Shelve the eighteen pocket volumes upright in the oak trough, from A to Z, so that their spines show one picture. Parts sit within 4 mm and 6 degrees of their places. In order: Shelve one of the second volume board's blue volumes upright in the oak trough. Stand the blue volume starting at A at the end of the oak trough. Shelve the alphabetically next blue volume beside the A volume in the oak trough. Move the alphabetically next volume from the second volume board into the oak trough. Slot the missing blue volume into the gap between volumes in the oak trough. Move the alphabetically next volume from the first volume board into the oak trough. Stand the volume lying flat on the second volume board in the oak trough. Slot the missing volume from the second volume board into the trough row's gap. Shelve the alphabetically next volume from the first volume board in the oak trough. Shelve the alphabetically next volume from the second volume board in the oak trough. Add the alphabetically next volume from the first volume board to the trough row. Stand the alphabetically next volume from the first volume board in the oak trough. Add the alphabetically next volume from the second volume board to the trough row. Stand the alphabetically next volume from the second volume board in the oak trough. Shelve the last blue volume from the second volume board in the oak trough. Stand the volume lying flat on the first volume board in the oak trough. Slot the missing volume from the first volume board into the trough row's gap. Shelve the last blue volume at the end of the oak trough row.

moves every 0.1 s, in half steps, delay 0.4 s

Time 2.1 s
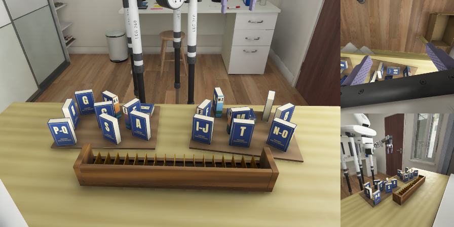C536 R565553491499600501596500528110e573519578

hold
B505500500
B518501500
B535502500
B548503500
B553504500
B550503500
B539503500
B522501500
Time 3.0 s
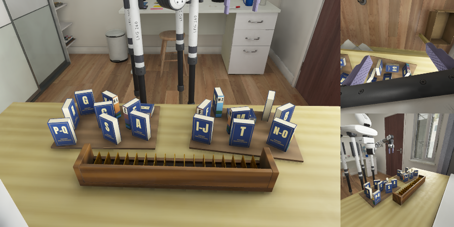C536 R568553483500600500596500528110e575519572

hold
hold
hold
hold
hold
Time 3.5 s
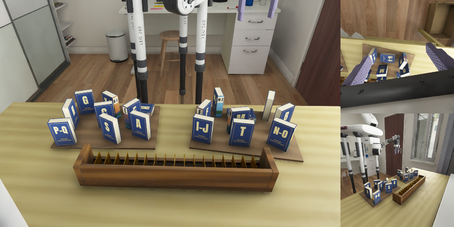C536 R575554464499600501596500528110e582519551

hold
R499498498500500500463
R493488495500496500500
R481476487500488500500
R459472470500470500500
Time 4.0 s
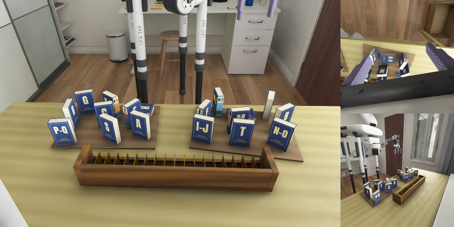C536 R574553465499600500596500528110e582519552

R432478450500452500500
R409488433500438500500e518444422
R394496424498428501500e539474391
R387500420500424503500e548494365
R386500418500422503500e541496350
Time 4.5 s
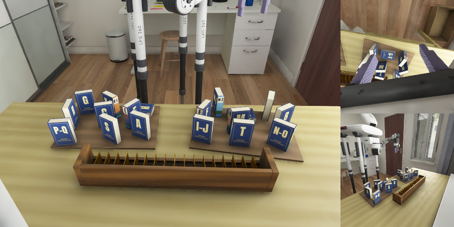C536 R569549461499600501591500541078e582514549

R388500417498422501500e523488344
R388504417498422501500e507484345
R389520418498422501500e496498338
R390538420498424501500e491522332
R396560423498428501500e482536340
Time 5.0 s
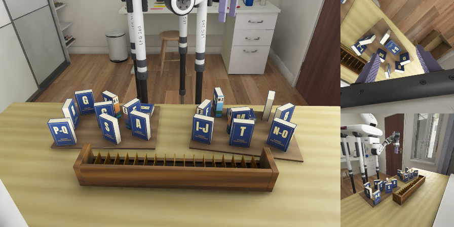C536 R542548442499600501550500587073e589505521

R400576428500430503500e471542351
R405586431498434501500e463548361
R406590433498436501500e451536374
R408592431498436501500
R408592431498436501500
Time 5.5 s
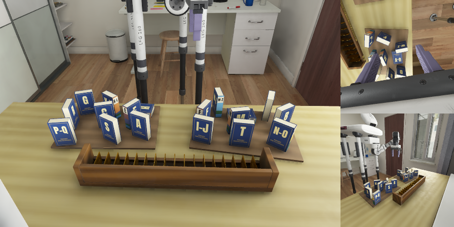C536 R515557422500600500487500599073e588506480

R409592430498436501500
R412592433498438501500
R421586441498444501500
R435574451500454500500
R459550467500470500500
